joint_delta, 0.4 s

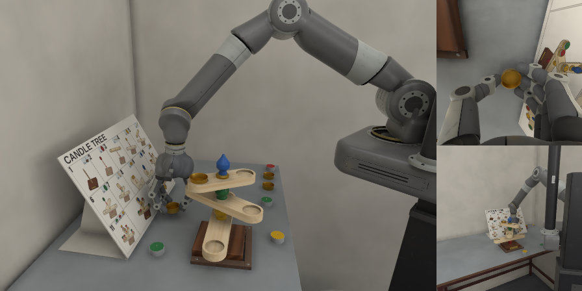R joints -35 54 14 87 -30 46 6, 510 440 44, 3 3 -100, 78 63 4, 39, tips 0 -28 175, 30 23 177, 0 34 179, -30 23 177. Torso joints 784. Base. Camera -168 933 544, 66 -66 -34, -70 -71 3

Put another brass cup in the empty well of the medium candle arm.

R515424553498463606386486t500498501i500505501m500493499r500505501 B500500500
